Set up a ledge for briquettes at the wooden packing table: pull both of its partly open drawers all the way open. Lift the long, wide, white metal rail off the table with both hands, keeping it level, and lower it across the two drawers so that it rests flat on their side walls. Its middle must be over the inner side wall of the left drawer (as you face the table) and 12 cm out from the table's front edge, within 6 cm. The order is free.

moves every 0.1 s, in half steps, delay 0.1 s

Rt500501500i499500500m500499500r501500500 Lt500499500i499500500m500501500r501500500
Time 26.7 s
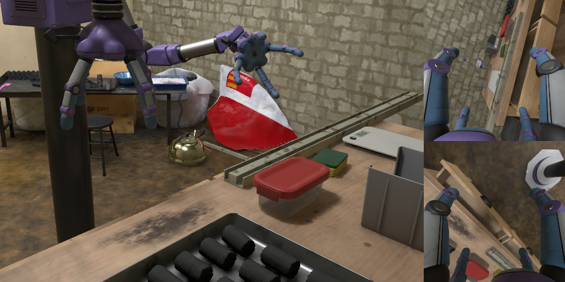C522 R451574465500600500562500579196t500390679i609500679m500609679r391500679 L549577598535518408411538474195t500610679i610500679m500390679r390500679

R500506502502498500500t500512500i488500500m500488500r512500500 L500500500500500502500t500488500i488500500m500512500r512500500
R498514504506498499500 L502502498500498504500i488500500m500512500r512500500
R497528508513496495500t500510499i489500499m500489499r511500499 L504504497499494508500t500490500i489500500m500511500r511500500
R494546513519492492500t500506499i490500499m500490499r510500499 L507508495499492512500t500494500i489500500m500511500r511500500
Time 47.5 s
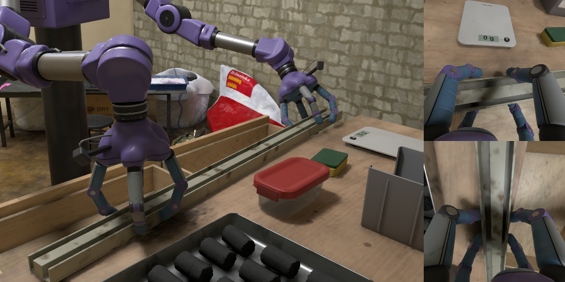C522 R471611425508599493489508599073t500453677i546507677m507546676r458495676 L584614566542569440487439421075t500548680i546500679m500454679r452499679

Rt501526489i466472482m475466483r530526483 Lt500503499i488500500m500512500r498501500
Li501500500m500512500
Rt501526488m474466482r531526483 Lm500512500
Rt501526489m473466483 Lt500495499i493499497m500503498r508500498
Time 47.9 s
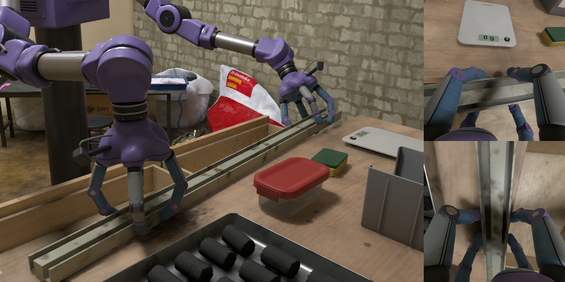C522 R470611425508599493488507599073t500453677i545507676m507546676r458495676 L584614566541569440488439421066t500552679i543501680m499465680r451500680

Rt501526489 Lt500488497i481499494m501508495r516500495
Rt501526489m472466482 Lt500483494i474500490m502514491r523500492
Rt501526489i466472483 Lt500484495m503515493
R500500500t501526489 L500498500502500500500i483499493r513504496
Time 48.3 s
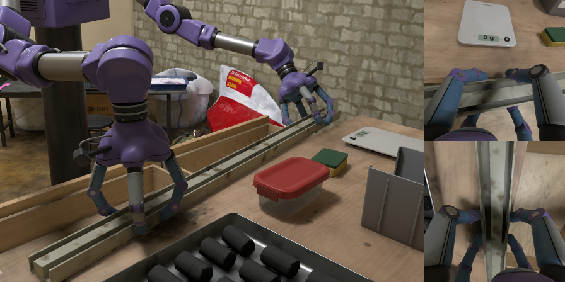C522 R470611425508600494488507599073t500453677i545507676m507546676r458495676 L584614566542568440488439422055t500546677i533502677m497471675r463497675

Rt502526489 Li486498494m505509496r509506497
Rt502526488 Lm506508497r509507498
Rt502526488 Lr509508497
Rt502526488i466472482
Rt502526488r530526483 Lm506507498r509509497
R500494500t502526488 L500494500
R500482500t502526488 L500484502t500487495m507507498r509510497
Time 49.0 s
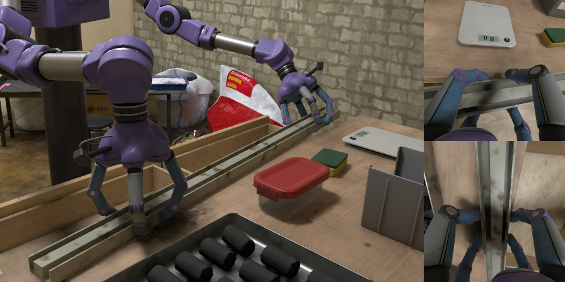C522 R470611425507600495488506599073t500453677i545507676m507546676r458495676 L584614566542568440488438422054t500546678i532502677m498472675r463497676

R493472505t502526488i465472482 L495474505
R480470518498504498500t502526488 L489470511504502500500i486497493r509511497
R462474530498506498500t502526489 L480476516504504502500
R451484538498508498500t502526489r530526484 L478486519504506502500i485496493m508507497r509512497
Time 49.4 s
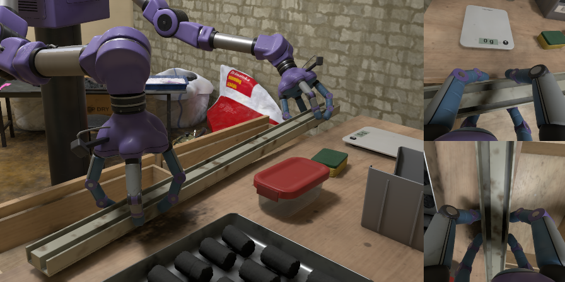C522 R469607426508600494489506599073t500453677i545507676m507546676r458495676 L583610567542568440487439422055t500546678i532502677m498472675r463497676

R446496548498508498500t502527489 L475498523504508500500
R439508553498508500500t502527488r529526484 L473508525504508500500m508506498r509513497
R437516555500508500500t502527488 L469518526504508502500
R439524551500508498500t502527488 L469526526504506502500
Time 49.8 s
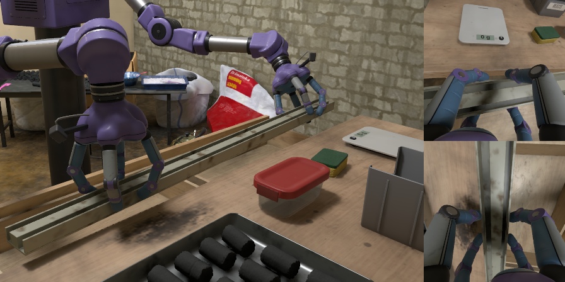C522 R456606437507600493493507600073t500453677i545507677m507545676r458495676 L577609572539568438483439423055t500546678i532502677m498472675r462498676

R444534550500508498500t502527488 L469538526504506500500
R450548544t502527488 L469550526
R459560537498504500500t502527488 L471560525504504502500
R471560527498504498500t502527488 L478562517m509506498
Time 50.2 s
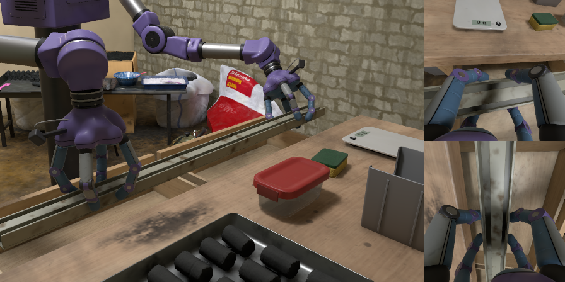C522 R445614446507600494497507600073t500453677i545507676m507545676r458495676 L571617577537568436481439423055t500546678i532502677m499471675r462498676

R482552518t502527488 L486554512
R491540509t502527488 L491542507
R496528503t502527488 L493528505
Rt502527488 L498512502
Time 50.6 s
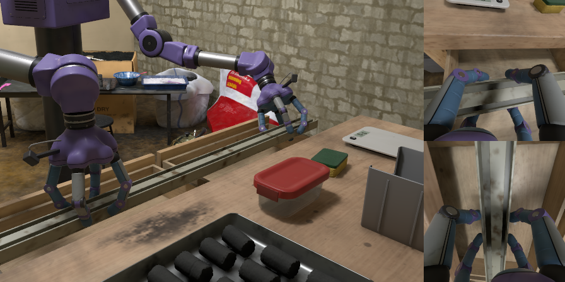C522 R441625450507600494498506600073t500453677i545507676m507546676r458495676 L568628580535568436480438424055t500546678i532502677m500471676r462498676

R500500500t502527488
R502498500t502527488 L500498500506500501500
Rt502527488
R500498500496504498500t502527488 L500500500506500501500
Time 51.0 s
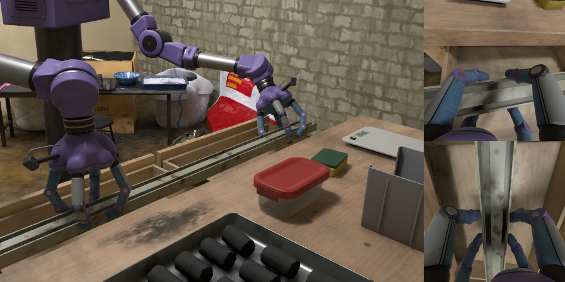C522 R440627451507600494498506600073t500453677i545507676m507545676r458495676 L567630581536568436480439424055t500546678i532502677m500471676r462498676

Rt502527488 L500500500
Rt502527488
R502498498t502527488
Rt502527488
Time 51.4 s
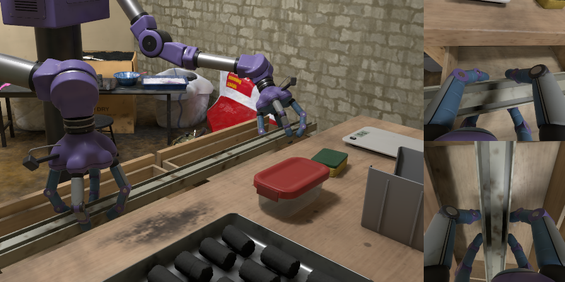C522 R440627451507600494498506600073t500453677i545507676m507546676r458495676 L567630581536568436480439423055t500546678i532502677m500471676r462498676

R502500500t502527488 L500502500i486495494m509506498r508512497
R502506500t502527488 L500506500
R502512498t502527488 L500512500
R502514498t502527488 L500514500
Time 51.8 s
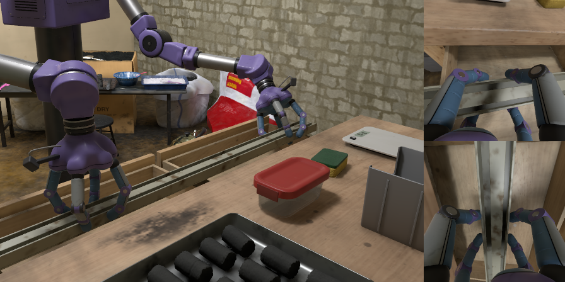C522 R440628451507600494498506600073t500453677i545507676m507546676r458495676 L567631581536568436480439423056t500546678i532502677m500471676r462498676

R500514500t502527488 L498514500
R500512500t502527488 L498512500
R500508500t502527488 L500510502
R502504500t502527488
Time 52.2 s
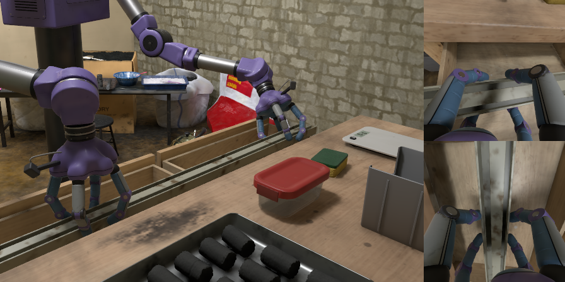C522 R440631451507600494498506600073t500453677i545507676m507545676r458495676 L567634581536568436480439423056t500546678i532502677m500470676r462498676

Rt502527488 L500500500
Rt502527488m472466483
R500502498t502527488
R500498500498502498500t502527488
Rt502527488
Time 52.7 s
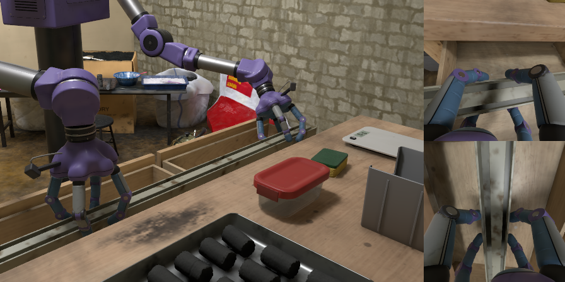C522 R440631451507600494498506600073t500453677i545507676m507546676r458495676 L567634581536568436480439423056t500546678i532502677m500470676r462498676

Rt502527488
Rt502527488
Rt502527488
R500498500498502498500t502527488
Rt502527488
Rt502527488
Rt502527488 L500500500506502501500
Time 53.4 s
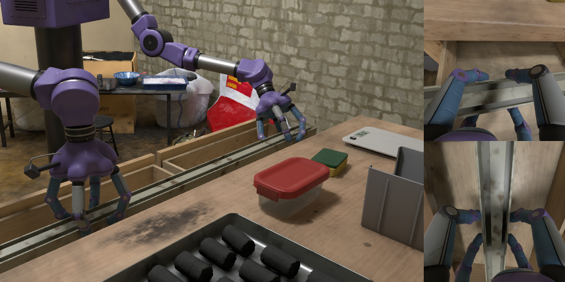C522 R440631451506600495498505600073t500453677i545507676m507546676r458495676 L567635580536569436480439423056t500546677i532502677m500471676r462499676

R500500500500500500500t501517494i474488490m488475490r519516492 L500500500502500500500t500491497i491496496m504504498r505507498
Rt500503499i496497499m497496499r503503499 L498498502502500500500t500499500i498499500m501501500r501501500
Rt500498500i502500500m500502500r498500500 Lt500502500i502500500m500498500r498500500
Rt500496500i504499500m499503500r496501500 L498496502t500504500i504500500m500496500r496500500
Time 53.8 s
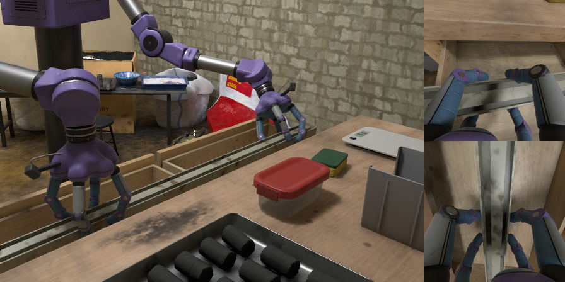C522 R440631451506600495497505600075t500452677i546508677m508546676r458494676 L567634581536568436480439423057t500546678i533502678m499470676r461498676

Rt500492501i508497501m497508501r488502501 L498496502t500508500i512500500m501488501r492501501
Rt500483501i518495502m495518502r478505502 L498494504t500523500i533498500m502465501r475503501
Rt500484501i518493502m494520502r480505502 L498496504t500524501i534498501m502454500r465503501
Rt500492500i511495501m495512501r488504501 L498498502t500514501i524498501m500470501r469503501
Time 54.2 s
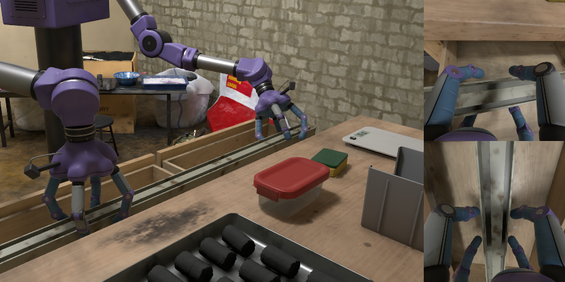C522 R440631451506600495498505600106t500436678i562504679m504562678r439498678 L567634581535569437480440423107t500567678i559501678m500440678r440500678

Rt500499500i503497500m497503500r497502500 L498500502t500502500m500489500r488501500
L498500502t500498500m499502501r501500501
Ri499499500m499498500 L498502504
L498500504i501500500
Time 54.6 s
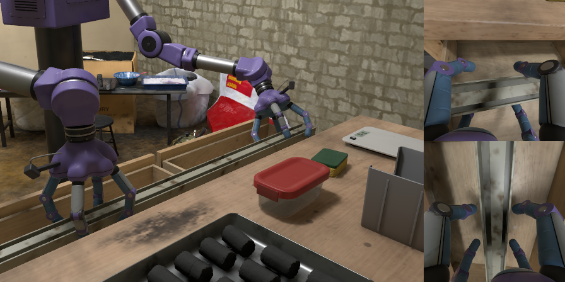C522 R440631451506600495498505600111t500435678i565501679m501565678r435500678 L566634582535569437480440423121t500570679i569500679m500429679r428500679

R502496500498500500500 L495500505m500501500r502500500
R504490500496502498500 L491498509
R504478500 L484494516
R506462503 L477486527
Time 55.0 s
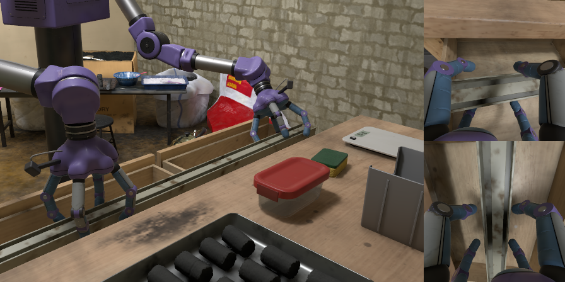C522 R441629451507599493499507600110t500435678i565500679m500565678r435500678 L564633584535569437480440423120t500570679i569500679m500430679r430500679

R507444507498500500500 L469478539
R508428513492502501500 L468464549
R510424517484502502500 L471448555
R512430520475504503500 L479436558
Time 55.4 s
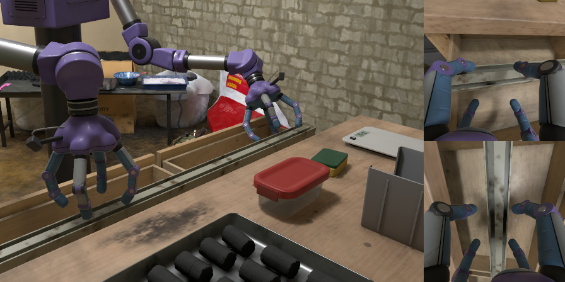C522 R443615453507599486500514599110t500435678i565500679m500565678r435500678 L558625593536569437480440422120t500570679i569500679m500430679r430500679

R510442521469506502500 L488430553
R508454519467506504500 L498430546
R506466517467506504500 L504436537
R507478513469506502500 L509444529
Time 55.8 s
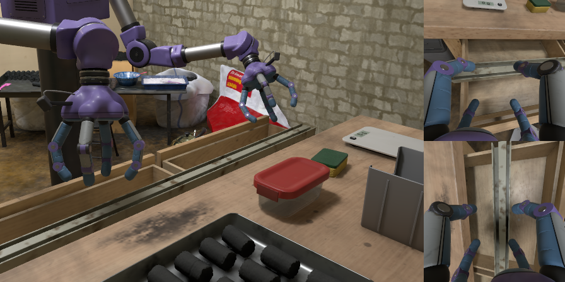C522 R444605456504594467503533594110t500435678i565500679m500565678r435500678 L556613603536569437480440423120t500570679i569500679m500430679r430500679

R505486511475506503500 L510454521
R503492508484504502500 L508470513
R502496504490502501500 L505484507
hold
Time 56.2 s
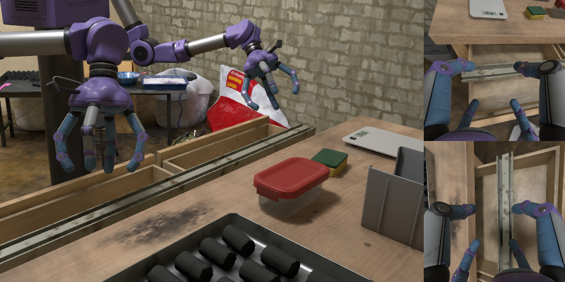C522 R445602458502588452506548587110t500435678i565500679m500565678r435500678 L558604607535569437480440423120t500570679i569500679m500430679r430500679

R500500500498500502500 L500498500
hold
hold
hold
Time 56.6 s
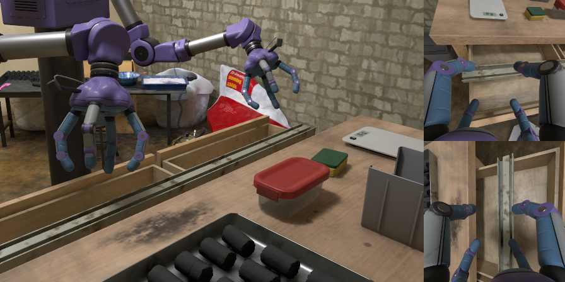C522 R445602458502587451506549587110t500435678i565500679m500565678r435500678 L558604607535569437480440423120t500570679i569500679m500430679r430500679

hold
hold
hold
hold
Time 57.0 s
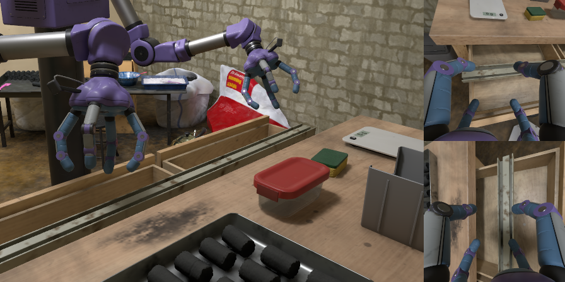C522 R445602458501587451506549587110t500435678i565500679m500565678r435500678 L558604607535569437480440423120t500570679i569500679m500430679r430500679

hold
hold
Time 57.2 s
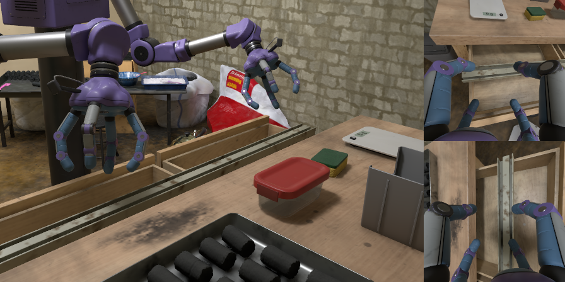C522 R445602458501587451506549587110t500435678i565500679m500565678r435500678 L558604607535569437480440423120t500570679i569500679m500430679r430500679

hold
hold
hold
hold
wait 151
done
